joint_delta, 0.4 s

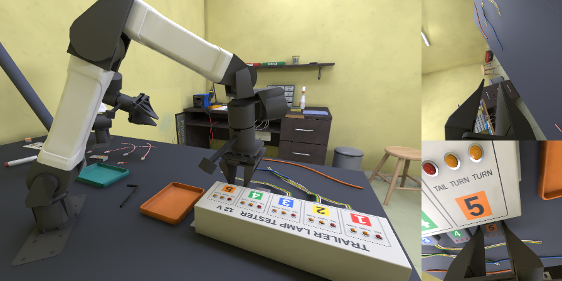R joints -7 27 90 55 82 -48, 447 -358 31, 15 12 -98, -66 76 -1, 32. L joints 68 -12 140 -3 135 100, 288 -23 142, 87 -28 -40, -29 37 -88, 25. Camera 253 -734 279, 31 91 -30, 95 -33 -2

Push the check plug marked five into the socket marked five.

R500498503512499446490
